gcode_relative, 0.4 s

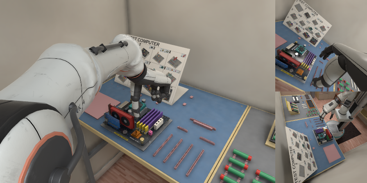R 522 366 198, 0 0 -100, 97 23 0, 99, tips 21 6 176, 34 126 178, 9 127 178, -14 57 93, -30 55 85. Base. Camera 136 -100 667, 49 67 -56, 79 -61 -4

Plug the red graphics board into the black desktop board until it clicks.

M2
